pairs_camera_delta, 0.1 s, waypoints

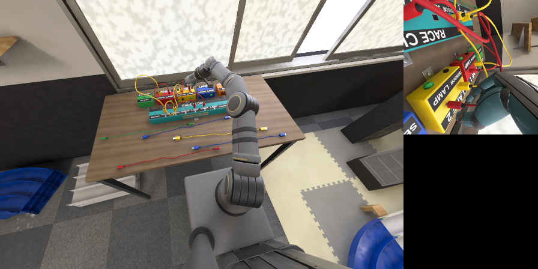R -75 -298 820, -14 2 99, -98 16 -14, 12, tips 13 22 104, 13 57 106, 5 37 63. Base. Camera 625, 0 -53 -85

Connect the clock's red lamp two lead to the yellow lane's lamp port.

position x=+0 y=+0 z=+0 rotation rx=-0.3 ry=-0.1 rz=+0.2 grip=-5 thumb thumb_x=+0 thumb_y=+3 thumb_z=+0 index index_x=+0 index_y=-5 index_z=+0 middle middle_x=+0 middle_y=+0 middle_z=+0 | base forward=+0 left=-1 turn_left=+0.0
